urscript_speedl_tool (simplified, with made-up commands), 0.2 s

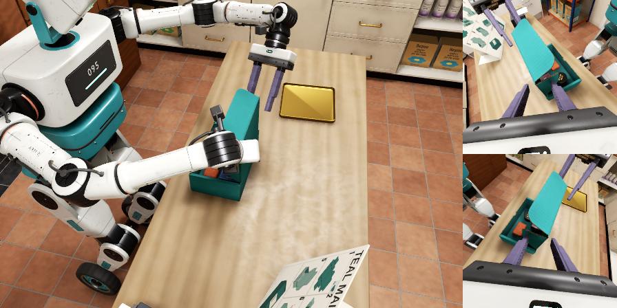R 9 702 642, 11 76 63, 99 -14 -1, 58. L 75 701 850, -27 77 -58, -81 14 56, 58. Base. Camera 889, 0 73 68, 100 1 0

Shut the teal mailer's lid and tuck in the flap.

right: speedl(in_tool([0.020, -0.072, 0.035, -0.24, -0.10, -0.30]), a=5)
right: rq_move(139)
left: speedl(in_tool([0.020, 0.072, 0.043, 0.21, -0.12, 0.29]), a=5)
left: rq_move(140)
set_base([0.000, 0.000, 0.00])
